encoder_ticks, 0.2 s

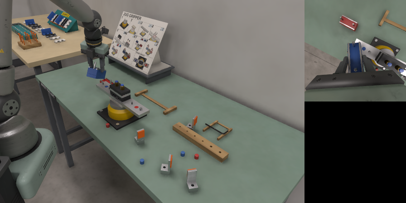R joints 23 13 -8 117 15 44 -23, 442 -195 1001, 18 7 -98, -29 -95 -12, 46. Torso joints 511. Base. Camera -528 -466 1433, 85 2 -53, 2 -100 0
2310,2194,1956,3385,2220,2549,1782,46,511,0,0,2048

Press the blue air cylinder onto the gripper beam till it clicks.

2420,2209,2010,3390,2342,2553,1418,35,511,0,0,2048
